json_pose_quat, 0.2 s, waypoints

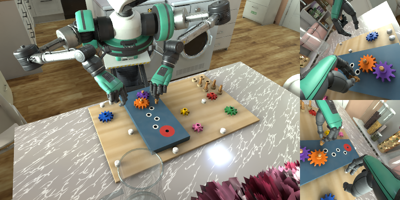R 522 -127 904, 0 0 -100, 71 71 0, 27, tips 15 26 124, 24 68 125, 6 68 125, -10 40 66, -21 39 60. L 486 54 867, 1 -2 -100, -66 75 -2, 2, tips 15 -37 124, 24 -55 125, 6 -55 125, -10 -43 56, -22 -42 51. Base. Camera 1172 -166 1447, -74 20 -65, 27 96 0
{"right": {"position": [0.522, -0.127, 0.904], "rotation": [0.001, -0.382, -0.924, -0.002], "gripper": 0.027, "thumb": [0.015, 0.026, 0.124], "index": [0.024, 0.068, 0.125], "middle": [0.006, 0.068, 0.125], "ring": [-0.010, 0.040, 0.066], "little": [-0.021, 0.039, 0.060]}, "left": {"position": [0.486, 0.054, 0.867], "rotation": [0.003, -0.354, 0.935, -0.011], "gripper": 0.002, "thumb": [0.015, -0.037, 0.124], "index": [0.024, -0.055, 0.125], "middle": [0.006, -0.055, 0.125], "ring": [-0.010, -0.043, 0.056], "little": [-0.022, -0.042, 0.051]}, "base": [0.000, 0.000, 0.000]}

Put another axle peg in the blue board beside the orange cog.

{"right": {"gripper": 0.028, "little": [-0.022, 0.039, 0.059]}, "left": {"position": [0.500, 0.030, 0.866], "rotation": [0.007, -0.381, 0.924, -0.019], "gripper": 0.000, "thumb": [0.016, -0.048, 0.120], "index": [0.023, -0.049, 0.123], "middle": [0.006, -0.051, 0.123], "ring": [-0.010, -0.042, 0.056]}}
